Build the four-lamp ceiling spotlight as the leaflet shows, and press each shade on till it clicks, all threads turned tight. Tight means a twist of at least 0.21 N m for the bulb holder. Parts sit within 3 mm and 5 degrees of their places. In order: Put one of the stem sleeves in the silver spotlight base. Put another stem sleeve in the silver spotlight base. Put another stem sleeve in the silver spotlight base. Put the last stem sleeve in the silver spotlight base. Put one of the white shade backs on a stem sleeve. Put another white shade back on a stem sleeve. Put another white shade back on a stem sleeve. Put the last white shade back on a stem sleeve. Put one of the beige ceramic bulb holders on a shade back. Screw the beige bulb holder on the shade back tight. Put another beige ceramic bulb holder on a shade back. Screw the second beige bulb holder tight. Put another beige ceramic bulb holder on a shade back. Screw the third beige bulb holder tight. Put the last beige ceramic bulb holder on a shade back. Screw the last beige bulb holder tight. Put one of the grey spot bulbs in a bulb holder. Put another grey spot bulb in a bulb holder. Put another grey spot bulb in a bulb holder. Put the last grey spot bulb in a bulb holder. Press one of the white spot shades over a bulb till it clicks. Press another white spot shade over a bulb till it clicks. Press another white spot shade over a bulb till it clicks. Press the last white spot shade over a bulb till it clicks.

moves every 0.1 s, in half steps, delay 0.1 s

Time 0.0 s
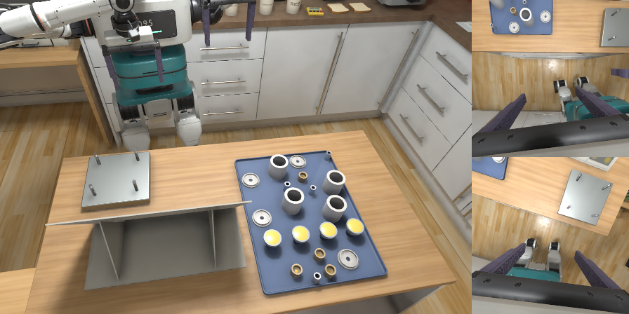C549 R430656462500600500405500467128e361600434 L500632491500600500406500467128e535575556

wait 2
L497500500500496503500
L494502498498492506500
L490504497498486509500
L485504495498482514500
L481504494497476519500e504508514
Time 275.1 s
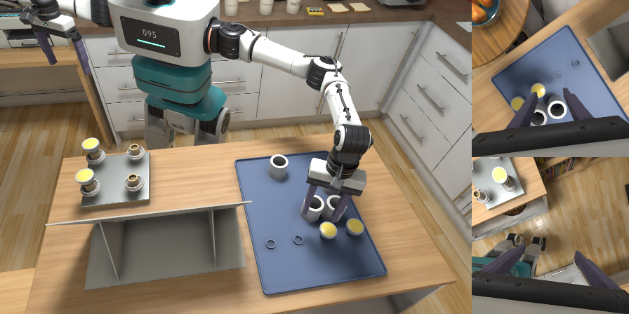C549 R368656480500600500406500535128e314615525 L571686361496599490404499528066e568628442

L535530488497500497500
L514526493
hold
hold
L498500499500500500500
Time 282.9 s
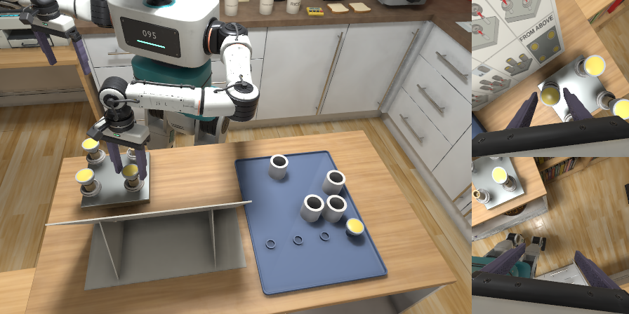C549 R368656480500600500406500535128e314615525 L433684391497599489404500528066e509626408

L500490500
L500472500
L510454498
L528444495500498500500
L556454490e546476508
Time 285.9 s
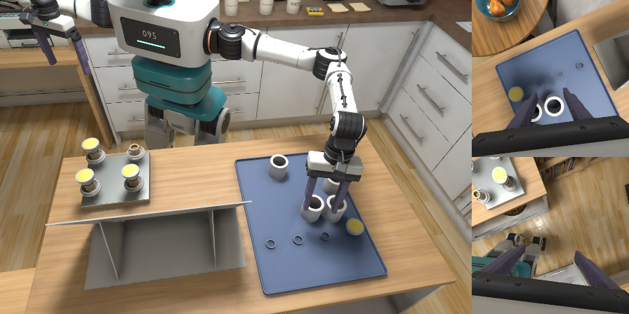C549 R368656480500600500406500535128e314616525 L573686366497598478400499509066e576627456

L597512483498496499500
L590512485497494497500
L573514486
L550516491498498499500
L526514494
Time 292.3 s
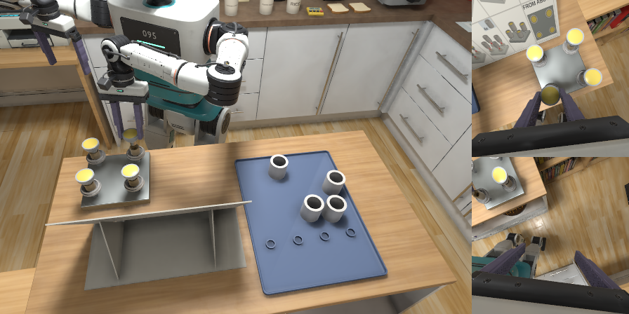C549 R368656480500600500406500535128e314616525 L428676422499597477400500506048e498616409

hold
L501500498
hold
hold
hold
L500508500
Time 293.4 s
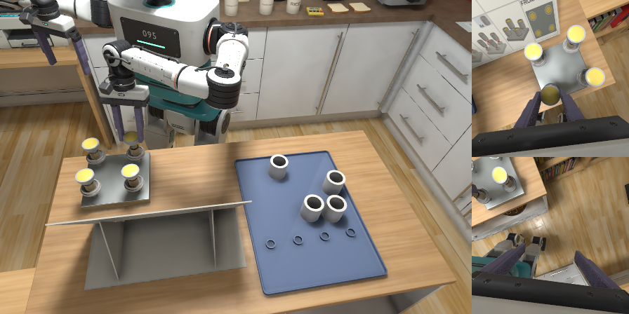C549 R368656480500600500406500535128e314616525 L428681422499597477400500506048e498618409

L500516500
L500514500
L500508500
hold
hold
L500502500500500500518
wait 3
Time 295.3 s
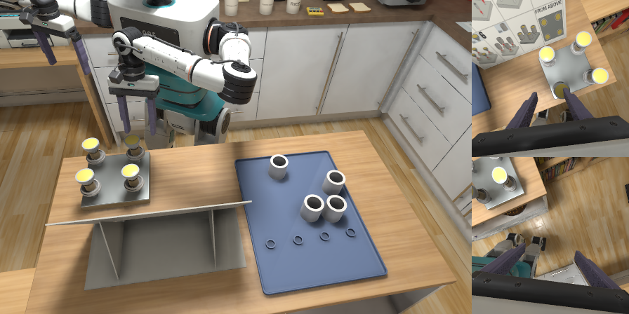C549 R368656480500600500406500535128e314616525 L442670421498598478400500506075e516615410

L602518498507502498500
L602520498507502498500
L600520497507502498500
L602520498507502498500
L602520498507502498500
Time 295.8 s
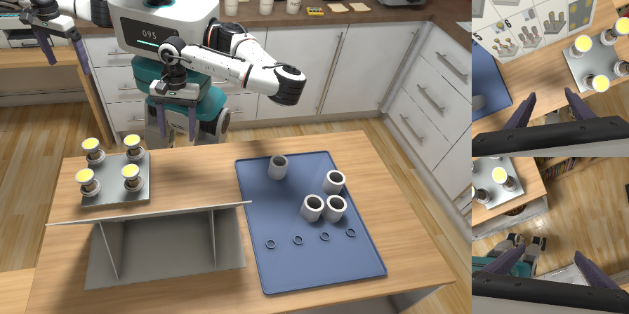C549 R368656480500600500406500535128e314616525 L469675420498599484400499509075e547622421

L602520498507502498500
L602518498505502497500
L603518497505502497500
L602520495507502498500
L600520497507502498500
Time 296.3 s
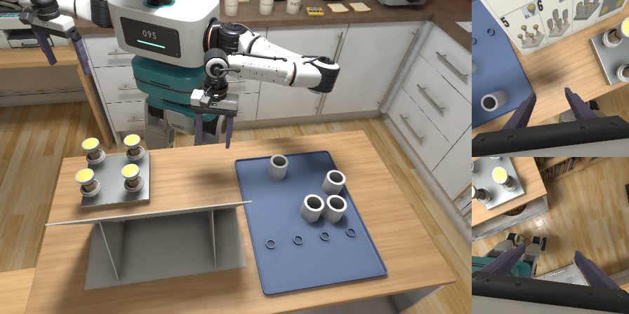C549 R368656480500600500406500535128e314616525 L497680419498599490401499511075e572627448

L602520498505502497500
L602518498505502497500
L602518498505502497500e525506587
L602518498505504497500e516506577
L598520497507504498500e510504564
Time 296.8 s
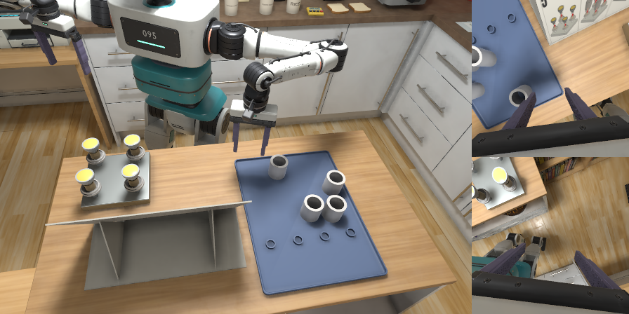C549 R368656480500600500406500535128e314616525 L525686418499600496401499513075e581628474

L591520499507502498500e505500549
L574520500e503500537
L549520498503500497500e502500523
L528514498
L511506499
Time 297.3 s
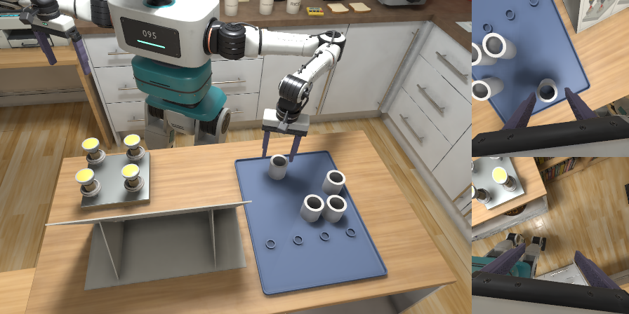C549 R368656480500600500406500535128e314616525 L544691418499600500401499515075e581628483

hold
hold
hold
hold
L500524500
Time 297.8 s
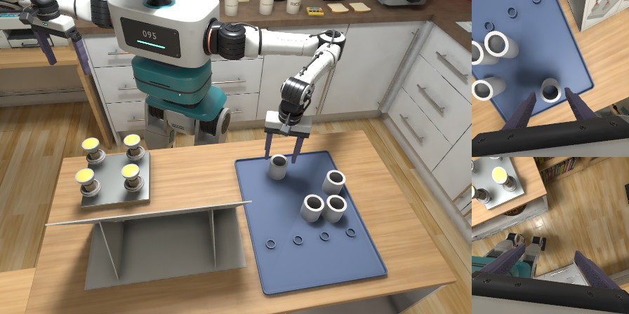C549 R368656480500600500406500535128e314616525 L545691418500600500401500515075e581628483

L499546502
L499552502
L500544500
L500524500
L500508500
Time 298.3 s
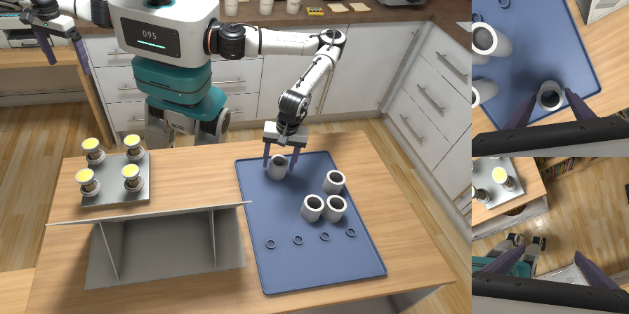C549 R368656480500600500406500535128e314616525 L545702418500600500401500515075e581627483

L500500500
L500500500500502500473
hold
hold
hold
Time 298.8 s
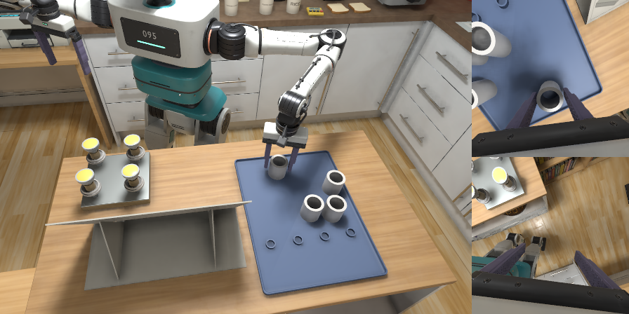C549 R368656480500600500406500535128e314616525 L545702418500600500401500516057e581627483

hold
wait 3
L498480499
L491458498
L474438493
L454428489e501510462
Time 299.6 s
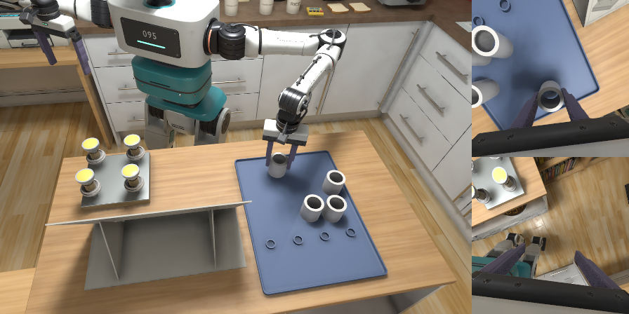C549 R368656480500600500406500535128e314616525 L544696417500600500401500516057e581627481

L432434484500500500500
L415446479
L402460476
L396470477
L395476475
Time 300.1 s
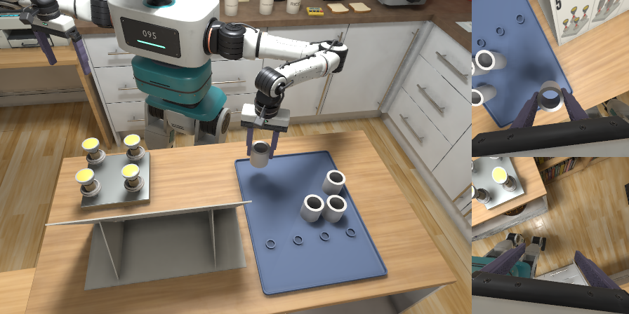C549 R368656480500600500406500535128e314616525 L522681412501600500401501516057e576627458

L395478475
L395478475
L395476475e435486407
L395476475e427480413
L396478477
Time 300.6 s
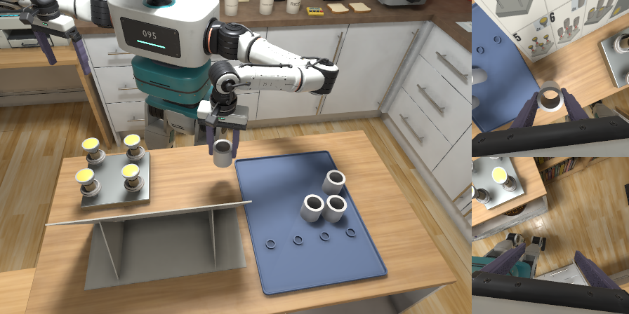C549 R368656480500600500406500535128e314616524 L493675406501600500401501516057e559624431

L396478477
L396478474
L396478474
L395478475
L395478475
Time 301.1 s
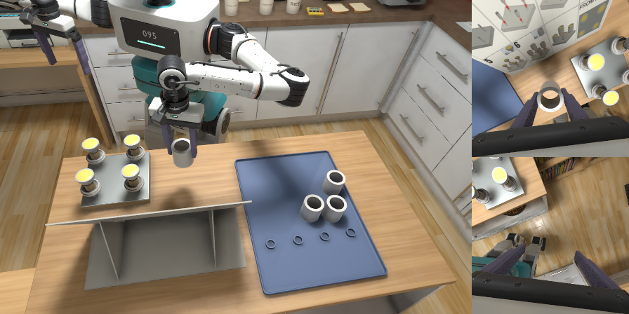C549 R368656480500600500406500535128e314616524 L465669400501600501401501516057e532620414

L395478475e404472473
L396478477e405456484
L396476474e402458492
L396476474
L396478474
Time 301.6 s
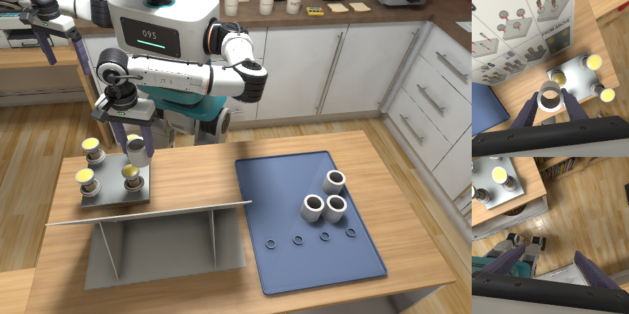C549 R368656480500600500406500535128e314616524 L436662394501600501401501515057e504611410

L394482472
L396488474
L403502475
L415516477
L443530483
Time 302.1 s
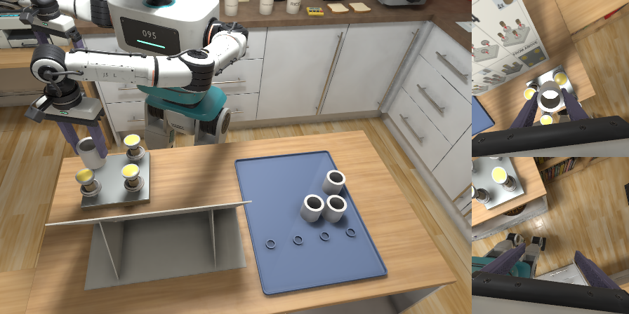C549 R368656480500600500406500535128e314616524 L408660388501600501401501516057e473610417

L474534491
L494522492
hold
hold
L500500500
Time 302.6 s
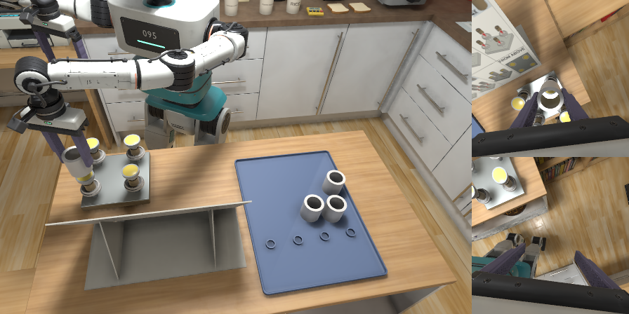C549 R368656480500600500406500535128e314616525 L403665386500600500401500516057e469612418

hold
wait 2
L500516500
L499530502
L500532500e507510495
L500524500
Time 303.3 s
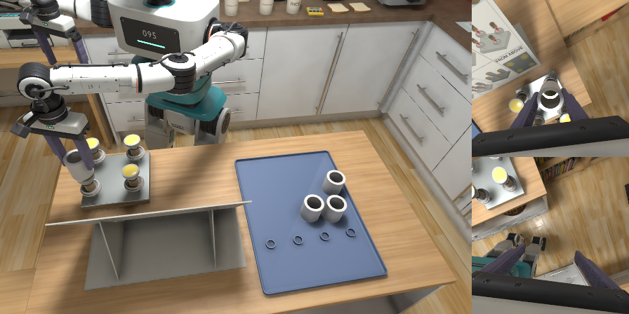C549 R368656480500600500406500535128e314616525 L402670386500600500401500516057e470615417

L500522500
L500524500
L500536500
L500546500
L500550500
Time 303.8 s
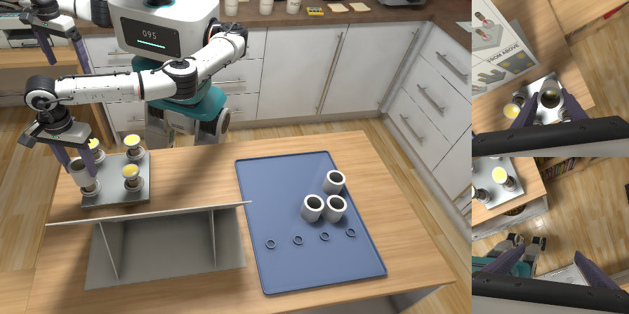C549 R368656480500600500406500535128e314616525 L402679386500600500401500516057e471619415

L500544500
L500530500
L500514500
hold
hold
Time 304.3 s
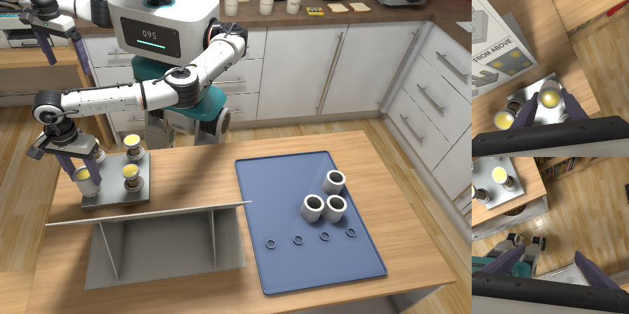C549 R368656480500600500406500535128e314616525 L402686386500600500401500516057e472623415

L500500500
hold
L500502500
L500510500
L500520500
L500528500
L500534500
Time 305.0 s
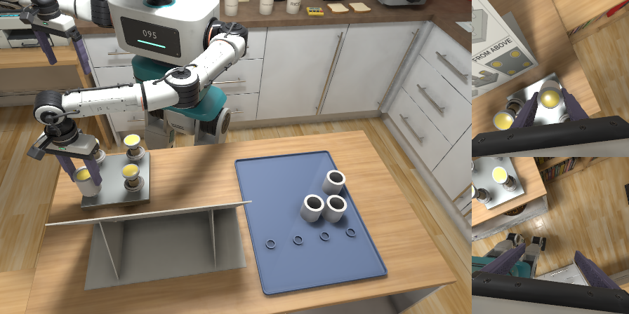C549 R368656481500600500406500535128e314616525 L402687386500600499401500516057e472623415

hold
hold
L500522500
L500512500e503496500
L500504500
L500498500
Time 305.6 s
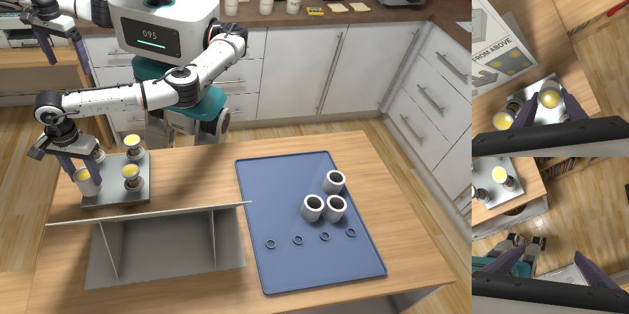C549 R368656480500600500406500535128e314616525 L402687386500600500401500515057e472622415

L500496500
hold
hold
L500498500
L500500500500500500518
L500502500
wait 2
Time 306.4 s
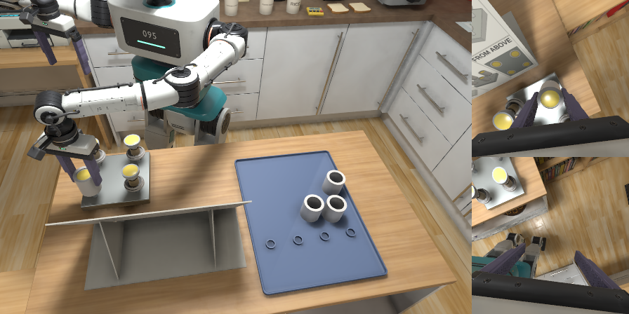C549 R368656480500600500406500535128e314616525 L402687386500600500401500515063e472622415

hold
hold
L500498500
L500482500
L500460500
L502434501
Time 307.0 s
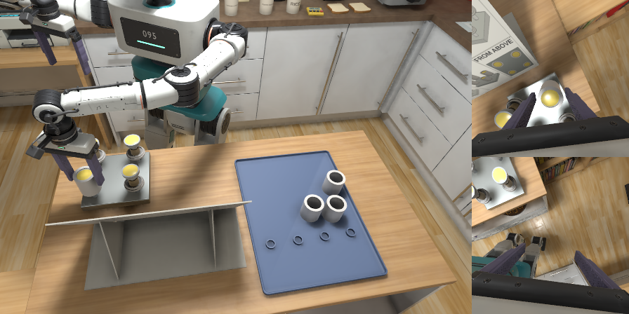C549 R368656480500600500406500535128e314616525 L402683386500600500401500515075e472620415

L509420502
L540432503
L576458507
L598486508e606492469
L606504509e615496477
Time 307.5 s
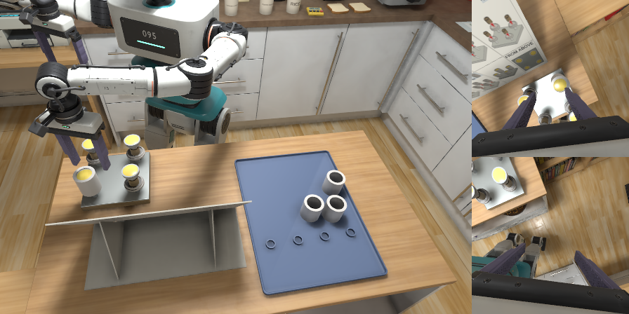C549 R368656480500600500406500535128e314616525 L416669387499600499401500516075e487614411

L607514510
L609516512
L609516512504502498500
L609514512
L609514512
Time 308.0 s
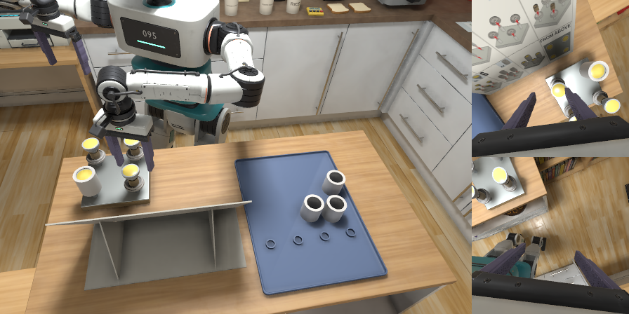C549 R368656480500600500406500535128e314616525 L445672390499600499401499516075e517617410

L609514512e601512527
L609516512e598508534
L609514512501502498500
L607514510
L606514512
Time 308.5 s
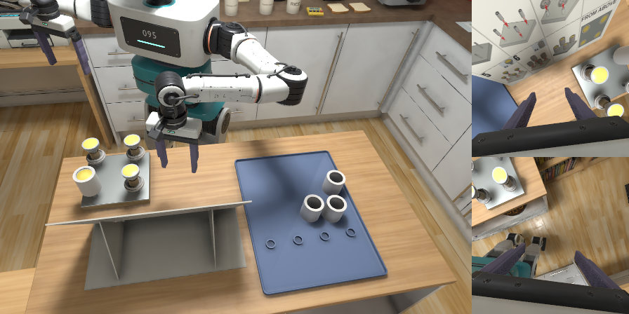C549 R368656480500600500406500535128e314616525 L475676392499600500402499517075e544621420

L606514512
L607512510
L607512510
L606514512
L606514512
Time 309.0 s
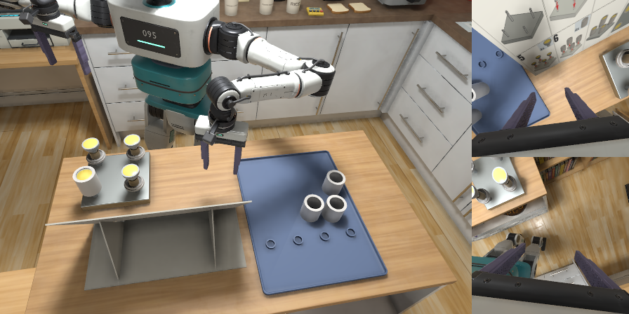C549 R368656480500600500406500535128e314616525 L504679395499600500402499517075e565625438

L606512509500502497500
L606512509
L607512510
L607512510500500500500
L607514510e526510568
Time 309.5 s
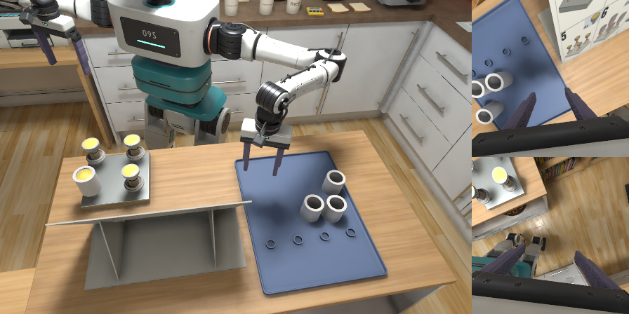C549 R368656480500600500406500535128e314616525 L533682398499600500402500518075e576627458

L606514512e519510558
Re500502497 L604512511e514510551
L606512509e509508548
L607514510500502497500
L607514510
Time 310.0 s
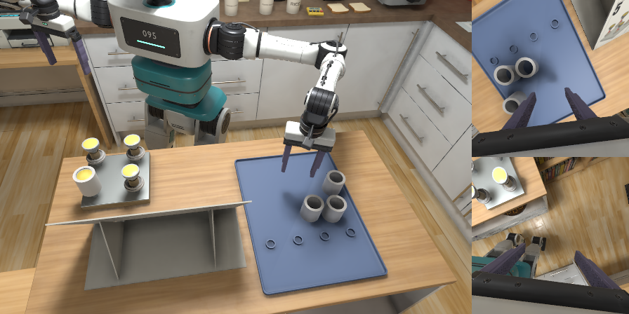C549 R368656480500600500406500535128e314616524 L562686400499600500402500519075e580630473

L604512511
L600512510
L590512509
L566514506
L540516503
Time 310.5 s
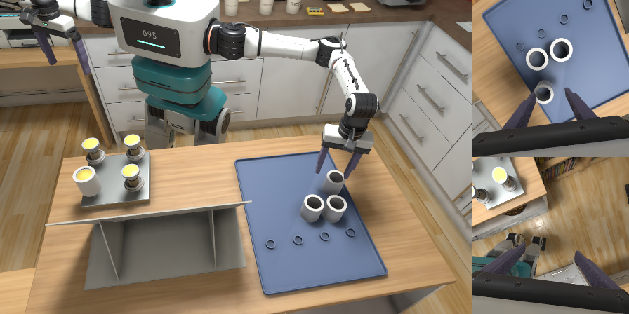C549 R368656480500600500406500535128e314616524 L587690403500600500402500519075e581629477

L518512500
hold
L500500500500500500500
hold
hold
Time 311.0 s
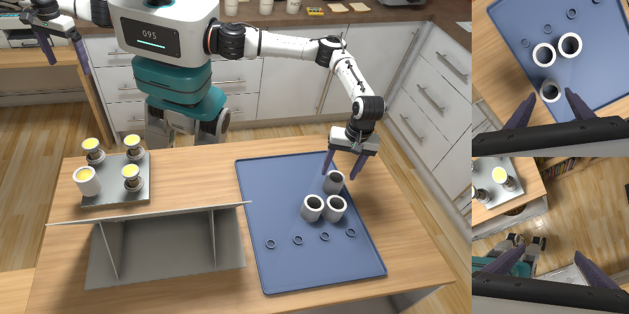C549 R368656480500600500406500535128e314616524 L589691403500600500402500519075e581629477

L498524499e499508502
Re500496503 L498546499
L500552500
L502544501
L500526500
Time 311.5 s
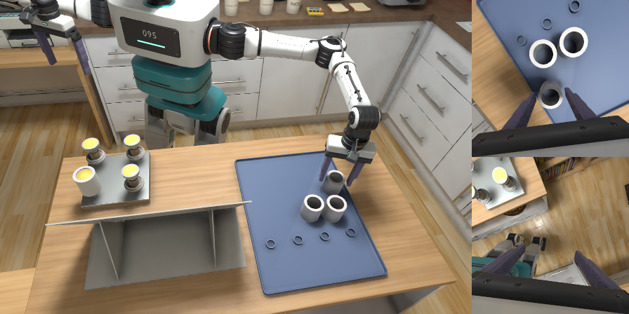C549 R368656480500600500406500535128e314616525 L589701403500600500402500519075e581629477

hold
L500500500
L500500500500500500473
L500500500
hold
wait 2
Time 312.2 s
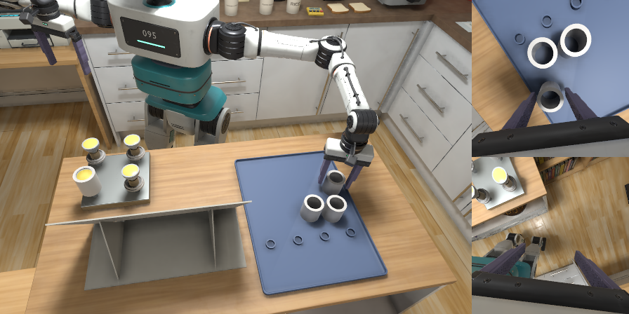C549 R368656480500600500406500535128e314616525 L589702403500600500402500519058e581629477

hold
hold
hold
L489486501
L473472503
L448466502e501504508
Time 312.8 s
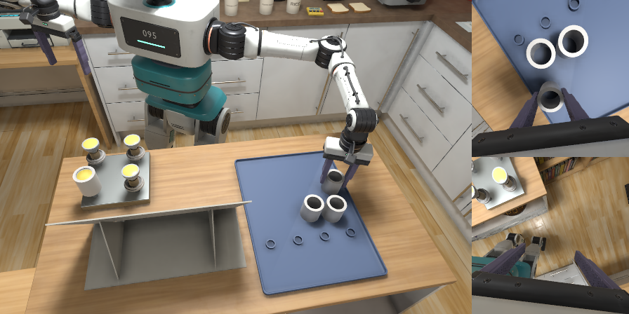C549 R368656480500600500406500535128e314616525 L586699403500600500402500519058e581629478

L425466504e500506506
L408470505e500504500
L400472506e499500492
L397476506e499500486
L397476506e498498477
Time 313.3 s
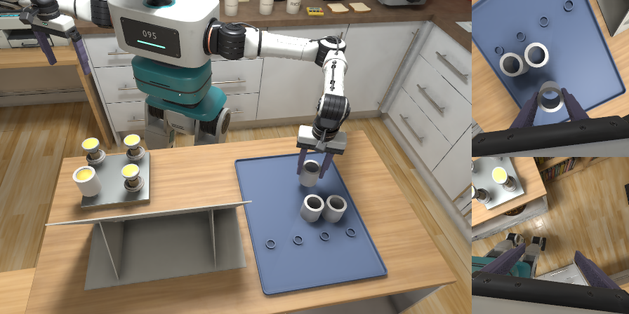C549 R368656480500600500406500535128e314616525 L562691405501600499402501519058e581630477

L394478506e496498468
L394478506
L395478505
L397478506
L397478506
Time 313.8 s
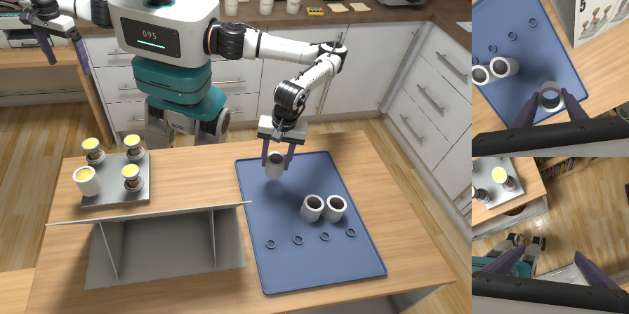C549 R368656480500600500406500535128e314616525 L534685407501600500402501519058e579629466

L397478506
L397478506
L397478506
L395478505
L394478506e449478419
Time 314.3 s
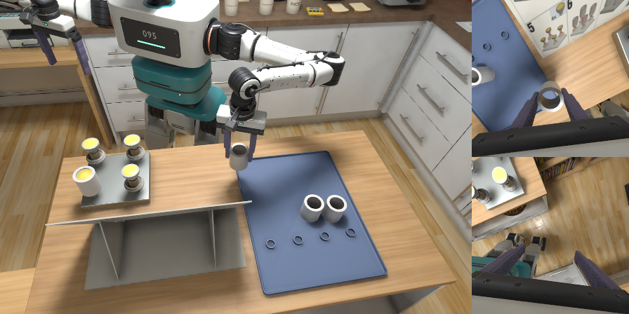C549 R368656480500600500406500535128e314616525 L506679409501600500402501519058e570626444

L397478506e443474422
L397476506e432474423
L397478506
L397478506
L397478506
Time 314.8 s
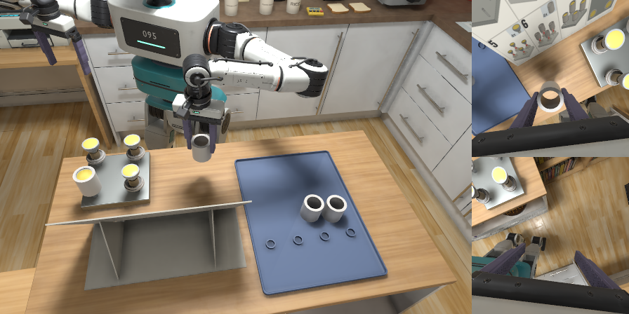C549 R368656480500600500406500535128e314616524 L477673411501600500402501519058e550619423

L397478506
L395478505e404472455
L395478505e402470463
L397478506
L397478506
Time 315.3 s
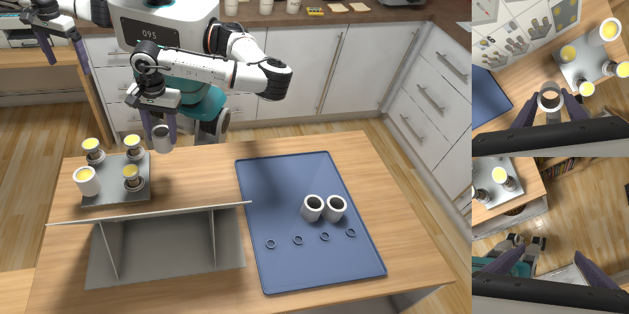C549 R368656480500600500406500535128e314616525 L449667413501600500402501519058e522612412

L398476505
L398476505
L397478506
L397480506e399480510
L395482505e402480519
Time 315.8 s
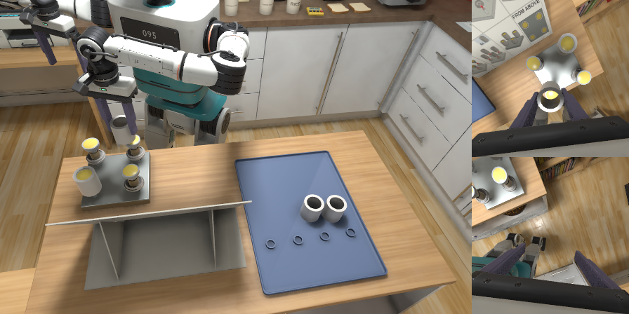C549 R368656480500600500406500535128e314616525 L421661415501600501402501519058e494607411

L397488503
L405502503
L418518503
L448530502
L474532499
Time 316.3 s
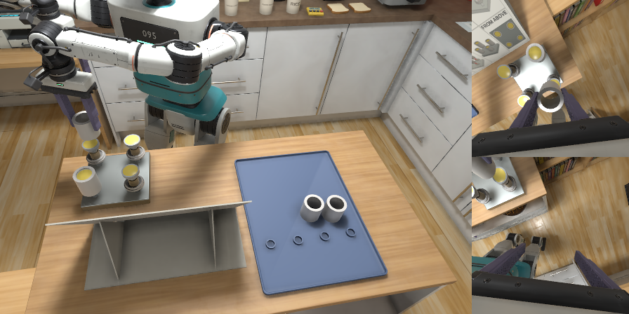C549 R368656480500600500406500535128e314616525 L398663417501600500402501519058e472608418

L493520496
hold
hold
hold
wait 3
L501514498
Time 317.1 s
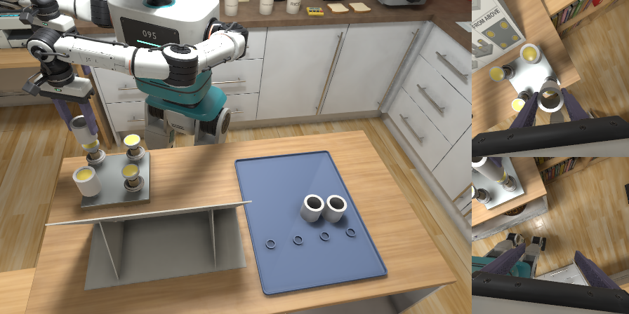C549 R368656480500600500406500535128e314616525 L397666416500600500402500519058e471609417

L501528498
L501532498
L502526501
L502522501
L500524500e501504498
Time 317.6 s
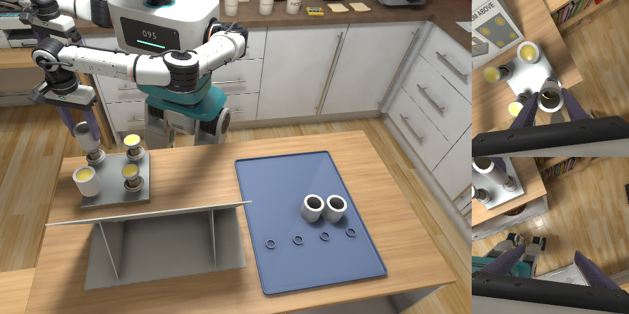C549 R368656480500600500406500535128e314616525 L397673416500600500402500519058e472613416

L500534500
L500544500
L500550500
L500544500
L499530502
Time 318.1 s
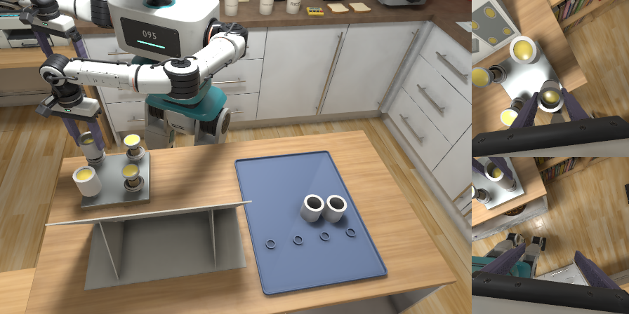C549 R368656480500600500406500535128e314616525 L397684416500600500402500519058e472618415

L500516500
hold
hold
hold
L500510500
L500520500
